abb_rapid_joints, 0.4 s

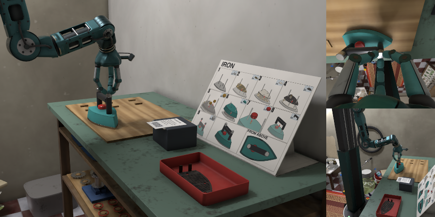R joints -15 2 106 32 -84 128, 400 144 149, -1 -1 -100, -34 -94 1, 12, tips 0 -14 153, 12 7 152, -13 7 152. Torso joints 833. Base. Camera 238 -1181 440, 26 93 -26, 96 -27 1
MoveAbsJ [-14.8,2.4,105.9,31.9,-84.4,128.4], vmax, fine, tool0;
g_MoveTo 12.0;
Set_thumb [0.0,-14.3,152.7];
Set_index [12.2,7.0,152.1];
Set_middle [-12.6,7.3,152.4];
Set_torso [833.0];
Set_base [0.0,0.0,0.0];

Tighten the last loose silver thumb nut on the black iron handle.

MoveAbsJ [-20.8,-1.7,111.7,11.2,-71.6,163.6], vmax, fine, tool0;
g_MoveTo 10.4;
Set_thumb [0.0,-13.6,152.7];
Set_index [12.1,7.1,152.5];
Set_middle [-12.1,7.0,152.6];
